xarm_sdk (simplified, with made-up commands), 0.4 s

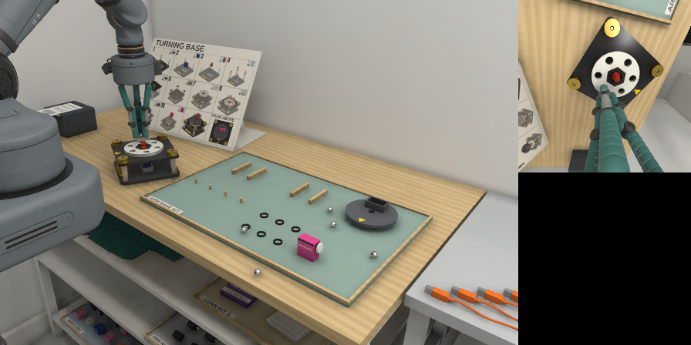R 492 308 894, 0 0 -100, -61 -79 0, 12. Camera -171 -648 1319, 69 58 -43, 64 -77 1
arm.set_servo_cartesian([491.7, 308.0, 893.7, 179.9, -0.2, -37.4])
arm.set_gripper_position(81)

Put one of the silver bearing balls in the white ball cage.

arm.set_servo_cartesian([491.8, 307.2, 891.4, 180.2, -0.2, -37.4])
arm.set_gripper_position(0)
